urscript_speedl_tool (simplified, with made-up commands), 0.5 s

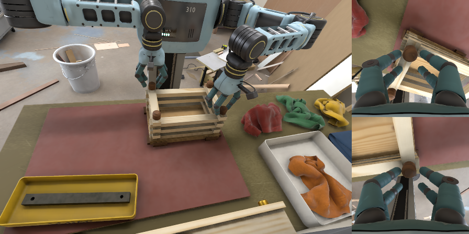R -43 391 499, 0 100 -1, -100 0 -6, 33, tips 18 -25 131, 19 25 131, -19 24 131, -19 -25 131. L 199 393 401, 1 100 0, -83 1 -56, 33, tips 19 25 131, 19 -24 131, -19 -24 131, -19 24 131. Base. Camera 551, 9 76 65, 99 -12 0

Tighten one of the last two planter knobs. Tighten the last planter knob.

right: speedl(in_tool([0.021, 0.034, 0.000, 0.01, 0.01, -2.15]), a=5)
right: rq_move(179)
right: set_thumb([0.000, 0.000, 0.000])
right: set_index([0.000, 0.000, 0.000])
right: set_middle([0.000, 0.000, 0.000])
right: set_ring([0.000, 0.000, 0.000])
left: speedl(in_tool([0.020, 0.034, -0.001, 0.01, -0.01, -2.15]), a=5)
left: rq_move(180)
left: set_thumb([0.000, 0.000, 0.000])
left: set_index([0.000, 0.000, 0.000])
left: set_middle([0.000, 0.000, 0.000])
left: set_ring([0.000, 0.000, 0.000])
set_base([0.000, 0.000, 0.000])
